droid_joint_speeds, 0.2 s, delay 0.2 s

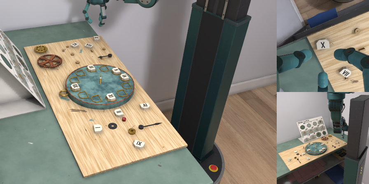R joints 68 28 73 -41 -101 -94, 186 -446 109, 0 0 -100, 95 32 0, 44, tips 0 -30 152, 26 15 153, -26 15 152. Torso joints 773. Base. Camera 1219 749 889, -61 -53 -60, -70 71 9

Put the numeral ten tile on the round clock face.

[0.00, -0.01, -0.02, 0.00, 0.02, 0.02, 0.70, 0.000, 0.000, 0.000, 0.000, 0.000, 0.000, 0.000, 0.000, 0.000, -0.086, 0.000, 0.000, 0.00]
